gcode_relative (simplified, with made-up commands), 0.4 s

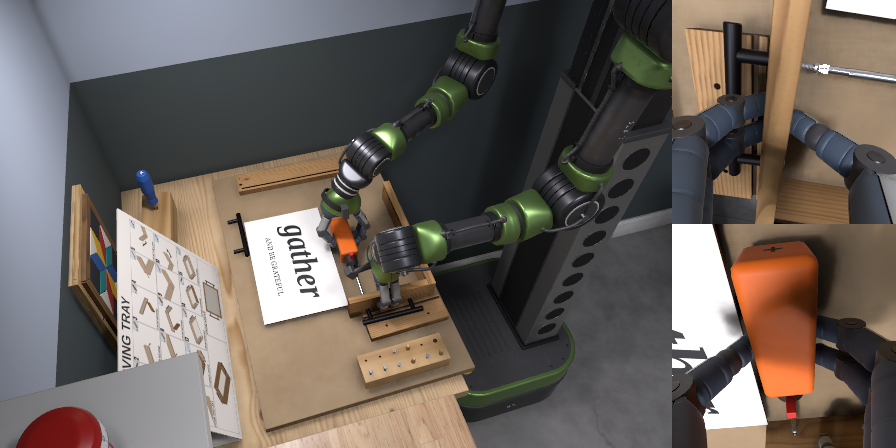R 509 9 907, -2 15 -99, -100 2 2, 35, tips 0 -26 145, 12 26 146, -12 26 146. L 475 184 910, 0 9 -100, 1 -100 -9, 9, tips 0 9 143, 12 -16 145, -12 -17 146. Base. Camera 734 798 1951, -16 -62 -77, -96 28 -3

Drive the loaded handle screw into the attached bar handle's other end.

T1 G91 G1 X-0.1 Y9.5 Z-0.1 A0.0 B0.0 C0.0 S20.0
T1 M100 (thumb) 0.0 0.5 -1.0
T1 M100 (index) 0.0 0.9 0.8
T1 M100 (middle) 0.0 0.9 0.3
T2 G91 G1 X0.0 Y0.0 Z0.0 A0.0 B0.0 C0.0 S0.0
T2 M100 (thumb) 0.0 0.1 1.8
